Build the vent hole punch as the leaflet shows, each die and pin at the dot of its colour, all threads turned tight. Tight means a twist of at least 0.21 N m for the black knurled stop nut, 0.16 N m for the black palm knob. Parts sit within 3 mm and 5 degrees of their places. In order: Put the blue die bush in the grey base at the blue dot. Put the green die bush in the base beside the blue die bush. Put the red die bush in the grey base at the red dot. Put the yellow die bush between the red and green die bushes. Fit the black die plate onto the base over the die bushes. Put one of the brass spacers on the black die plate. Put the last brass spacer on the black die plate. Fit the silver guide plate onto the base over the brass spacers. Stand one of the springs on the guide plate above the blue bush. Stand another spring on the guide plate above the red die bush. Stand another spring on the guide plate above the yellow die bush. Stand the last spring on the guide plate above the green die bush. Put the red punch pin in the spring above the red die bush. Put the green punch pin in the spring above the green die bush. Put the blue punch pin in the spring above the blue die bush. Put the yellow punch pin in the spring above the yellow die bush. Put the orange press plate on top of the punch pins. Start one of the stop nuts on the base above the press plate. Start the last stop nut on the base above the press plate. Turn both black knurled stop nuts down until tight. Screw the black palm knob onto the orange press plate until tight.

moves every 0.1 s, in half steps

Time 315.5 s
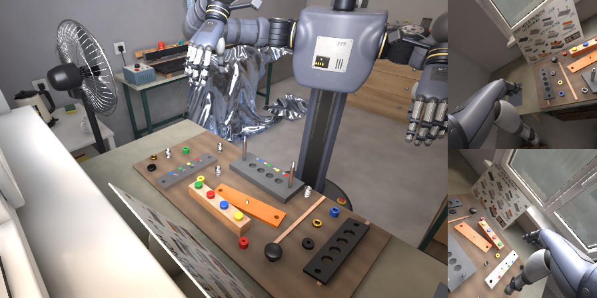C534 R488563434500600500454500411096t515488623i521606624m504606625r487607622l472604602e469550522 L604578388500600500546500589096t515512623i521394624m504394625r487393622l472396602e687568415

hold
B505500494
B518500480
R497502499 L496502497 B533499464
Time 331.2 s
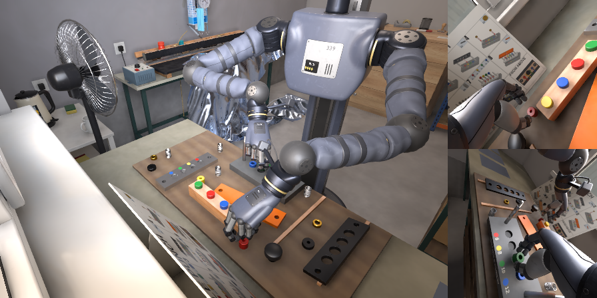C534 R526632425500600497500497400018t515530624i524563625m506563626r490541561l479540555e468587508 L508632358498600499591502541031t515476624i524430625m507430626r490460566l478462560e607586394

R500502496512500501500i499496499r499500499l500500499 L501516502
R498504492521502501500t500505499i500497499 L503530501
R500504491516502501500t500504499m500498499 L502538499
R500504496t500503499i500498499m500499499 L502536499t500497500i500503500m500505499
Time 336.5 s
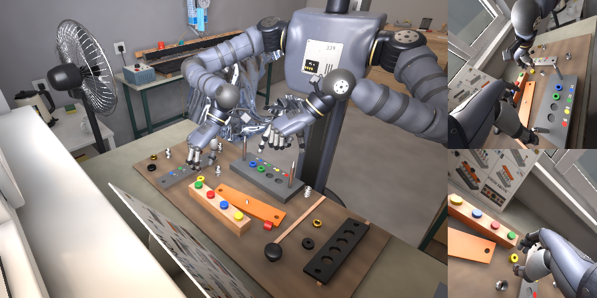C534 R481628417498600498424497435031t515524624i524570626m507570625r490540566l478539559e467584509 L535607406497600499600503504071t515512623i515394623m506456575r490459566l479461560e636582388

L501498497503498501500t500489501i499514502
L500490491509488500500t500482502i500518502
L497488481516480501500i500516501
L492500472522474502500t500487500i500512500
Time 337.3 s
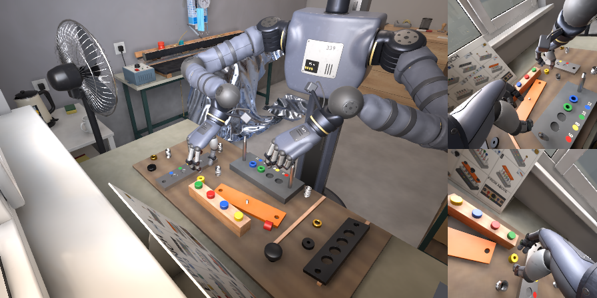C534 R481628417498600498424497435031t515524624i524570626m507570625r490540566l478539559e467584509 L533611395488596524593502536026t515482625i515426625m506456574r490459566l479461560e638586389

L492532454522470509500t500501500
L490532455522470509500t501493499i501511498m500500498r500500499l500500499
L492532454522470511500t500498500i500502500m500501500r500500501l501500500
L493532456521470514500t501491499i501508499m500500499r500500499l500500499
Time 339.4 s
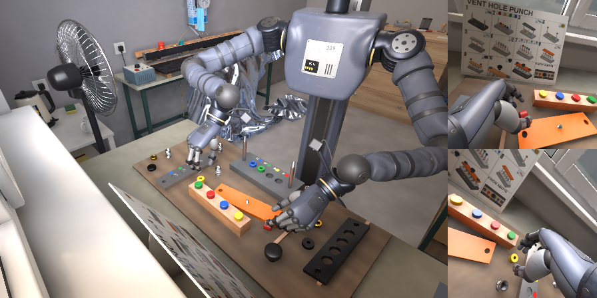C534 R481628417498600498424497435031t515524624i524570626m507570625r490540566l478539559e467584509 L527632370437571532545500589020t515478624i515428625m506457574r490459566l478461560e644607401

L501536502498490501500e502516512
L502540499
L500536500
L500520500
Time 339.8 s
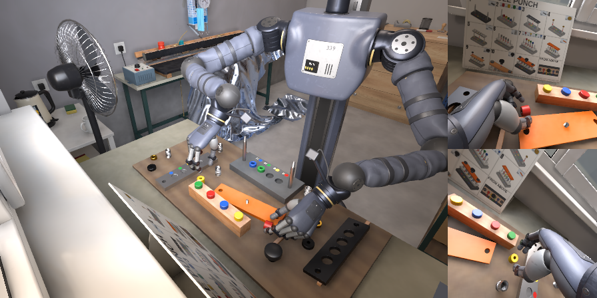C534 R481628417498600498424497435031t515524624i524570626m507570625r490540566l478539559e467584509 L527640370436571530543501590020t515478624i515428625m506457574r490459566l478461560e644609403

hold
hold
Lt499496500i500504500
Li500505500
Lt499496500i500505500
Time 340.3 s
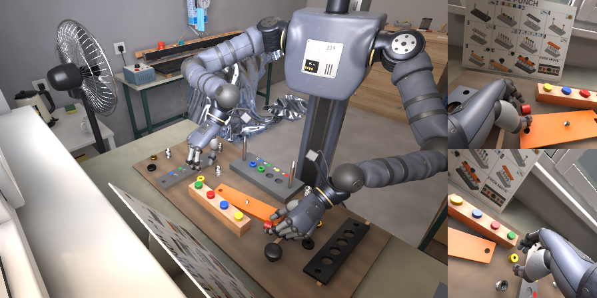C534 R481628417498600498424497435031t515524624i524570626m507570625r490540566l478539559e467584509 L527640370436571530543501590017t516476624i515431625m506457574r490459566l478461560e644610404

Lt499496500i500505500
Lt499496500i500505500
Lt499496500
Lt499498499i500503499
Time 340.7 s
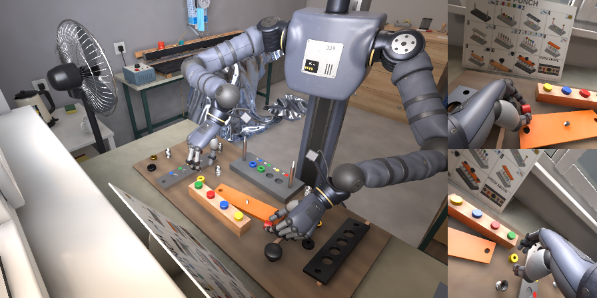C534 R481628417498600498424497435031t515524624i524570626m507570625r490540566l478539559e467584509 L527640370436571530543501590010t516472624i515436626m506457574r490459566l478461560e644610404

Lt499492498i501509497m500500499r500500498l501500498
Lt500486496i502515495m500500497r500500497l501500497
Lt500486496i502515495
Lt500493498i501509498m500500497r500500497l501500497
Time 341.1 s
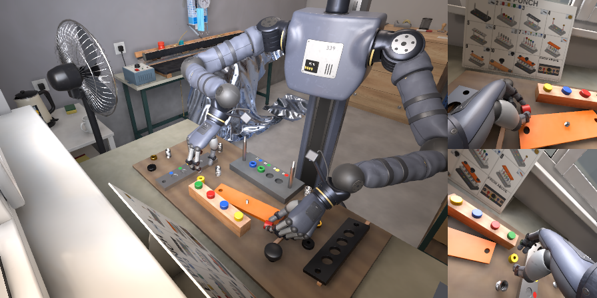C534 R481628417498600498424497435031t515524624i524570626m507570625r490540566l478539559e467584509 L527640370436571530543501590005t516468624i516439624m506456572r490459564l479461557e644610404

Lt500496499i501505499m500500497r500500497
Lm500500497l501500498
L501498502t500497499i501504499m500500497r500500497l500500498
L501482502t499498499i500503499m500500497
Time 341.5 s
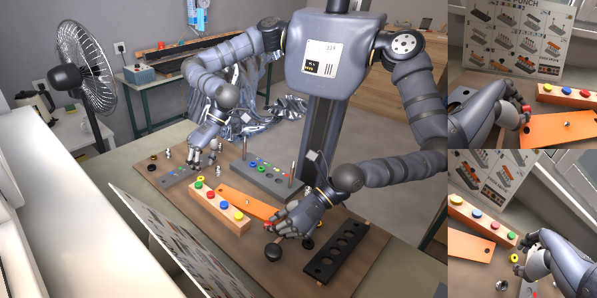C534 R481628417498600498424497435031t515524624i524570626m507570625r490540566l478539559e467584509 L527640370436571530543501590006t516469624i516439625m506456568r490460561l479461555e645610404

L500462500r500499498l500499499
L503450501495502491500t500499500
L509452504492504480500t500499500i500501500r499499500l500499500
L515466508488506472500t499502501i499496501m500500508r500501507l500501506
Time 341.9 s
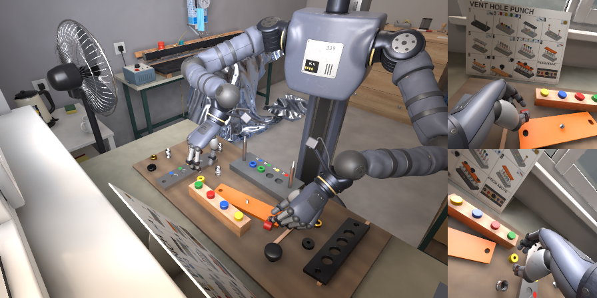C534 R481628417498600498424497435031t515524624i524570626m507570625r490540566l478539559e467584509 L528631370442576528544500590002t515467623i516442624m506456566r490459559l479460554e644606401

L519484510485508472500t500500501i500499500m500500507r500501506l500501505
L525496514483510471500t500502501i500496501m500500503r500500502l500500502
L532498515482508469500i500498501m500500502r500500502l500500502
L537498515483508468500
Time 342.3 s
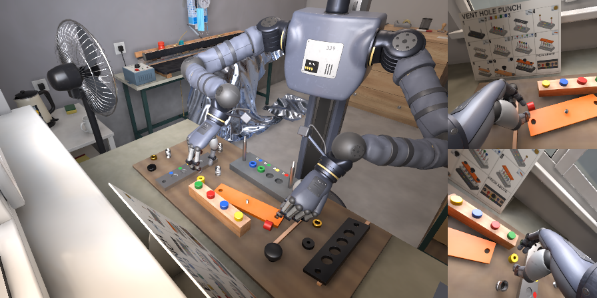C534 R481628417498600498424497435031t515524624i524570626m507570625r490540566l478539559e467584509 L534630373461590521549501587005t515468624i516438625m507457572r490459564l479460558e644601397

L537498515482508469500
L536500517482508469500
L536500517482508469500
L536498517482508469500e498476488
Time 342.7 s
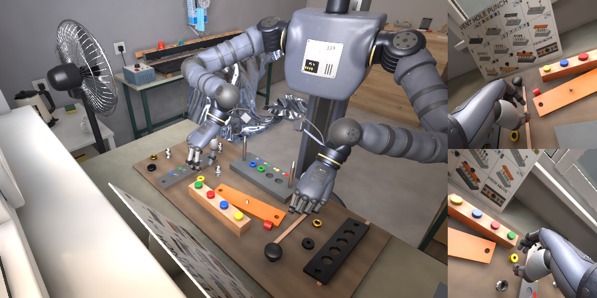C534 R481628417498600498424497435031t515524624i524570626m507570625r490540566l478539559e467584509 L543630376484598510554500584006t515469624i516437626m507457574r490460566l479461560e644597395

L536498517480508470500
L537500519480508470500
L537502519480508470500
L536502517478508471500
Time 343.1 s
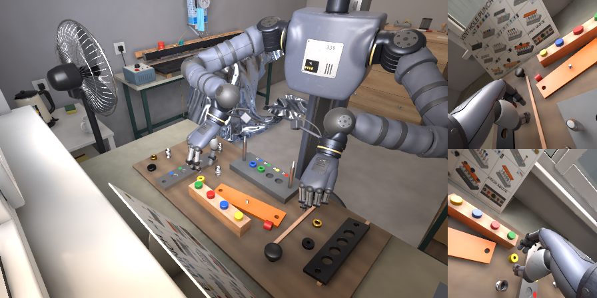C534 R481628417498600498424497435031t515524624i524570626m507570625r490540566l478539559e467584509 L551630379506600495559500581006t515469624i516437626m507457574r490460566l479461560e643593393

L534504518478508471500
L535504520478508471500
L537502519478508471500
L537502519476508472500
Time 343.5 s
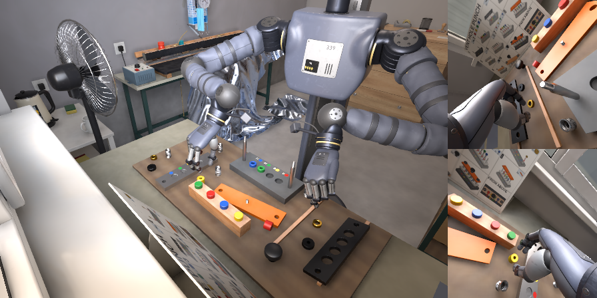C534 R481628417498600498424497435031t515524624i524570626m507570625r490540566l478539559e467584509 L560630382526594478564500577006t515469624i516437626m507457574r490460566l479461560e642592392

L537504519477508474500
L536504517477508474500
L533508516477508474500e487494496
L527520513478508475500
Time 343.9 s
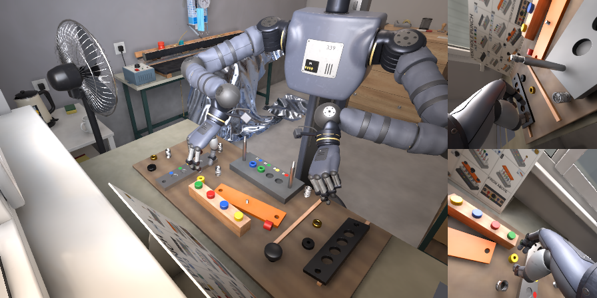C534 R481628417498600498424497435031t515524624i524570626m507570625r490540566l478539559e467584509 L568631385541582461568500573006t515469624i516437626m507457574r490460566l479461560e640592392

L519534510480506479500
L510544506485504483500
L505544504490504489500
L501530502495502494500
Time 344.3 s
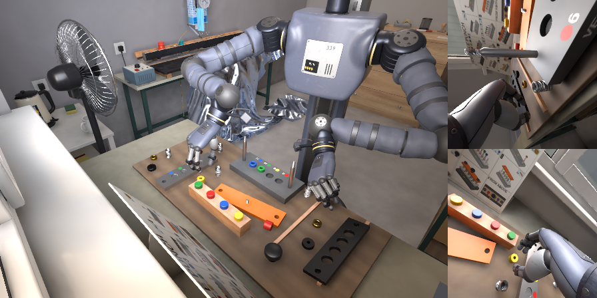C534 R481628417498600498424497435031t515524624i524570626m507570625r490540566l478539559e467584509 L571639386549571450571500570006t515469624i516437626m507457574r490460566l479461560e637595393

L500516500
L500508500
L500504500
hold
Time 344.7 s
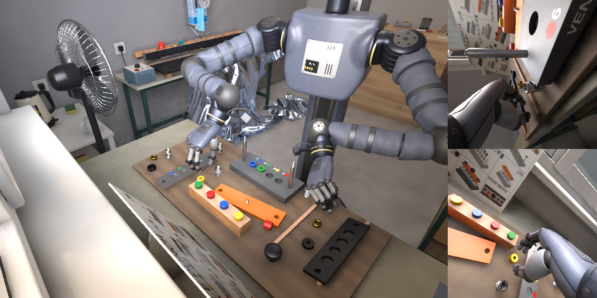C534 R481628417498600498424497435031t515524624i524570626m507570625r490540566l478539559e467584509 L571641386550570449571500570006t515469624i516437626m507457574r490460566l479461560e637596394

L500500500
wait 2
L500482500504500503500t500509500i499492499
L497464499510498506500
L490462494518496513500
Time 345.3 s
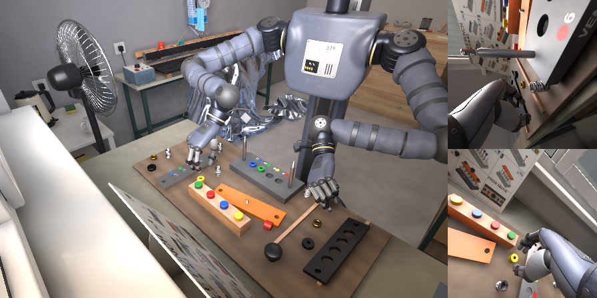C534 R481628417498600498424497435031t515524624i524570626m507570625r490540566l478539559e467584509 L571638386549573452571499570015t515474624i515432625m507457574r490460566l479461560e638595393

L480472488525494518500i500497500
L469482484529492521500e508486494
L463488481531492520500
L458492479530492523500
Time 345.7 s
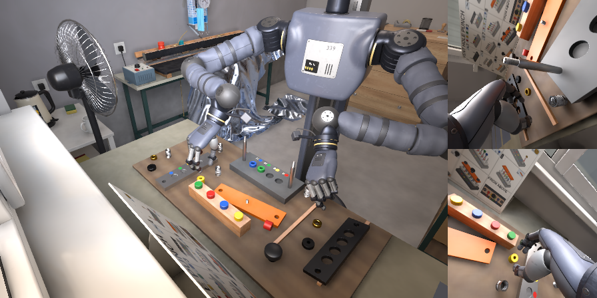C534 R481628417498600498424497435031t515524624i524570626m507570625r490540566l478539559e467584509 L565634384539587470568494573019t515477624i515429625m507457574r490460566l479461560e640592392

L458494479530492523500
L459494481530492523500
L459492481530490523500
L458494479529490525500
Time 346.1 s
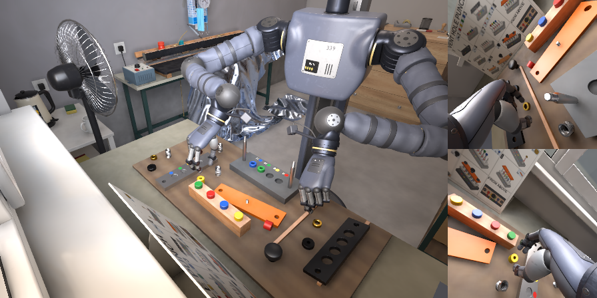C534 R481628417498600498424497435031t515524624i524570626m507570625r490540566l478539559e467584509 L555633380525597493564489576019t515477624i515429625m507457574r490460566l479461560e639592392

L458494479529490525500
L460496480529488525500
L460496480526488525500
L459496481526488525500
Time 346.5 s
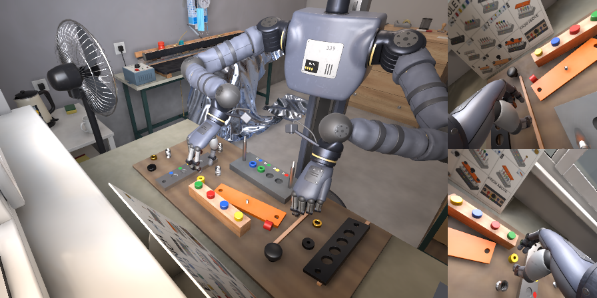C534 R481628417498600498424497435031t515524624i524570626m507570625r490540566l478539559e467584509 L545632377507599515560484578019t515477624i515429625m507457574r490460566l479461560e637594393

L459496481526488525500
L460496480527486526500e488508504
L460498480527486526500e489510506
L460498480527486526500e486512507
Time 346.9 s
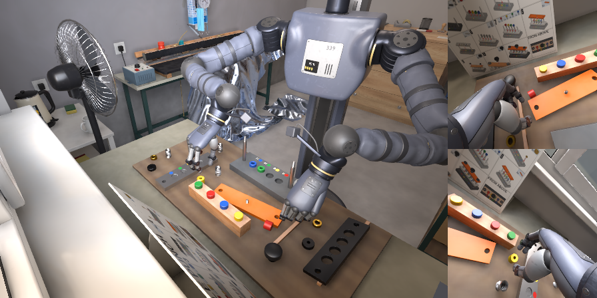C534 R481628417498600498424497435031t515524624i524570626m507570625r490540566l478539559e467584509 L536631373486593535556479580019t515477624i515429625m507457574r490460566l479461560e634596394

L459500483525486526500
L467500484525484526500
L473506487524484524500
L484520490517488520500
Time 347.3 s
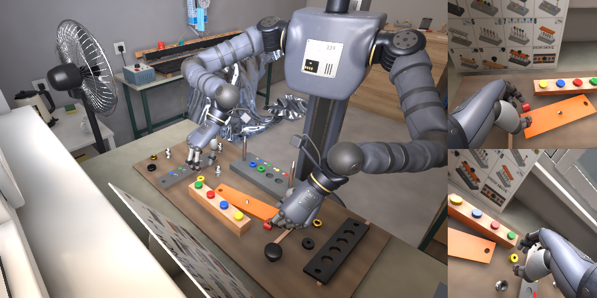C534 R481628417498600498424497435031t515524624i524570626m507570625r490540566l478539559e467584509 L528631370466580548552473581019t515477624i515429625m507457574r490460566l479461560e632600396

L493528495513492516500
L497524499507494510500
L497514499505496504500
hold
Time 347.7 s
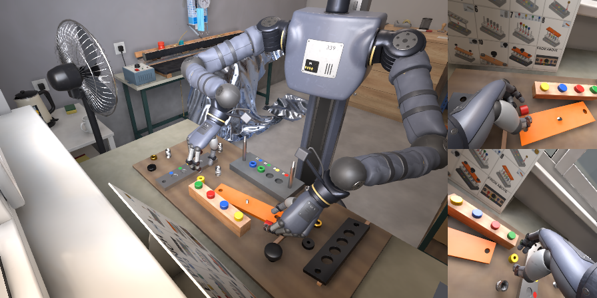C534 R481628417498600498424497435031t515524624i524570626m507570625r490540566l478539559e467584509 L526635370457574552550472582019t515477624i515429625m507457574r490460566l479461560e632604398

hold
hold
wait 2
L501512502
L501522502501500502500
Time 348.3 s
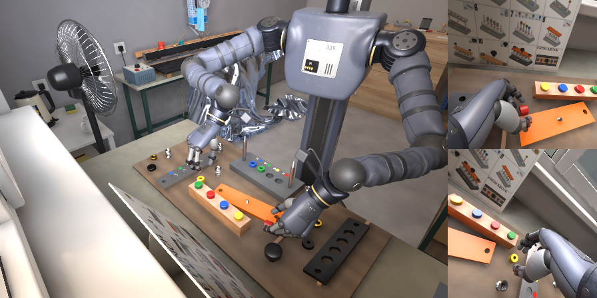C534 R481628417498600498424497435031t515524624i524570626m507570625r490540566l478539559e467584509 L526636370457574552550472582019t515477624i515429625m507457574r490460566l479461560e632604399

L501526502
L500522500
L500514500
hold
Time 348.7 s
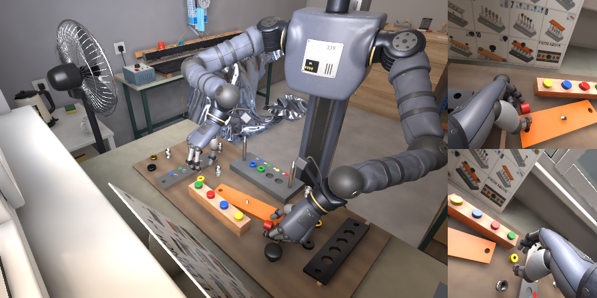C534 R481628417498600498424497435031t515524624i524570626m507570625r490540566l478539559e467584509 L526641370456573552550472582019t515477624i515430625m507457574r490460566l479461560e632606400

hold
L500502500t500496500i500502500
Lt500495500i500503500
L500504500
Lt500496500i500503500
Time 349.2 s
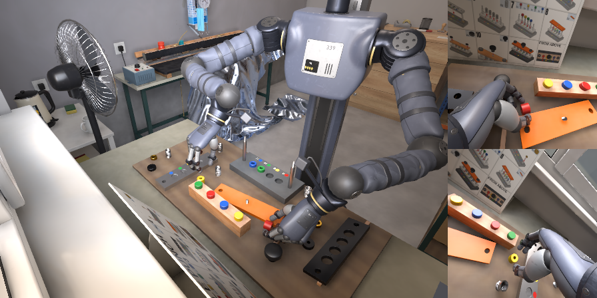C534 R481628417498600498424497435031t515524624i524570626m507570625r490540566l478539559e467584509 L526641370456573552550472582014t515473624i516431625m507457574r490460566l479461560e632606400

Lt500497500i500503500
Lt500497500
L501502502i499503500
Li499503500
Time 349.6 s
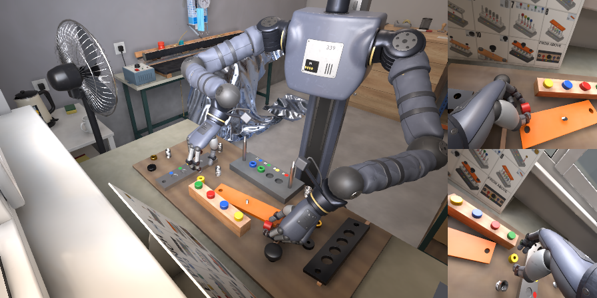C534 R481628417498600498424497435031t515524624i524570626m507570625r490540566l478539559e467584509 L526641370456573552550472582010t515470624i515433625m507457574r490460566l479461560e632606400

Li499504500
Lt500496499i500504499
Lt501485496i502514496m500500498r500500498l500500498
Lt502475491i504522491m500500497r500500497l501500497
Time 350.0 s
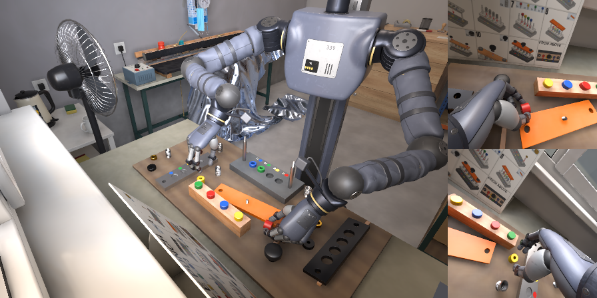C534 R481628417498600498424497435031t515524624i524570626m507570625r490540566l478539559e467584509 L526641370456573552550472582007t516469624i515436625m507457573r490460565l478461559e632606400

Lt502477491i504521492m500500497
Lt501478492i503520493m500500497r500500497l501499497
Lt501480493i502519494m500500497r500500497
Lm500500497l500500498
